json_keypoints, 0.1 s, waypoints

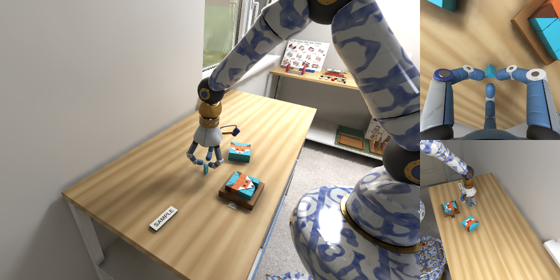R 524 -29 39, 1 0 -100, -23 97 0, 22, tips 0 -19 132, 17 10 133, -16 10 132. Base. Camera 247 479 489, 40 -75 -52, -87 -50 5
{"arm": {"points": [523.4, -29.2, 159.5, 528.9, -49.5, 39.5, 519.1, -8.4, 39.5], "thumb": [0.0, -19.2, 132.2], "index": [16.6, 9.6, 132.6], "middle": [-16.3, 9.8, 132.4]}, "base": [0.0, 0.0, 0.000]}

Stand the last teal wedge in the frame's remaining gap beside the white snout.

{"arm": {"points": [524.4, -28.8, 156.2, 528.6, -47.0, 36.2, 519.3, -10.9, 36.3], "thumb": [0.0, -14.2, 132.2], "index": [12.6, 7.6, 132.6], "middle": [-12.3, 6.8, 132.4]}, "base": [0.0, 0.3, 0.000]}
